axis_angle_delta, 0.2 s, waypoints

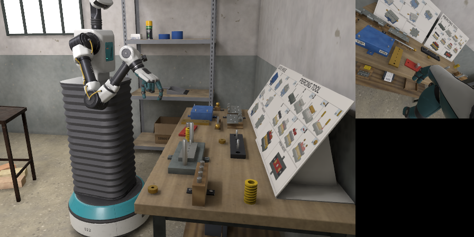R 483 -312 138, 0 1 -100, 99 -13 0, 67, tips 15 6 124, 24 88 126, 6 88 125, -10 40 66, -21 40 60. Base. Camera 1006 -1495 411, -30 91 -28, 95 31 -1

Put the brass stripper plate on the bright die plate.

position: 0.6 0.3 -0.1; rotation: 0.03 0.02 -1.00 3.0; gripper: 6.1; thumb: 0.0 0.6 0.0; index: 0.0 -0.2 0.0; middle: 0.0 -0.3 0.0; ring: 0.0 0.1 -0.1; little: 0.0 0.0 -0.1
base: 0.0 0.1 0.0
